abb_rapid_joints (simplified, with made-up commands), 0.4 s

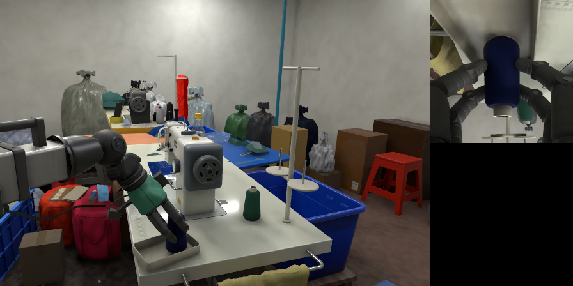R joints -33 21 51 -20 -61 -53, 649 307 61, 56 1 -83, -3 100 0, 31, tips 19 -23 147, 18 24 147, -18 24 146, -18 -22 146. Torso joints 650. Camera 470 -332 427, 38 89 -24, 92 -39 3
MoveAbsJ [-33.4,20.9,50.5,-19.7,-61.5,-53.4], v10, fine, tool0;
g_MoveTo 31.4;
Set_thumb [18.5,-23.0,146.8];
Set_index [18.4,24.4,146.9];
Set_middle [-18.4,23.6,146.4];
Set_ring [-18.4,-21.8,146.2];
Set_torso [650.5];

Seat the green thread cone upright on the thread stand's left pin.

MoveAbsJ [-33.3,21.4,51.0,-19.6,-61.5,-53.5], v10, fine, tool0;
g_MoveTo 53.8;
Set_thumb [18.5,-35.0,146.8];
Set_index [18.4,34.6,147.0];
Set_middle [-18.4,35.6,146.4];
Set_ring [-18.4,-34.8,146.2];
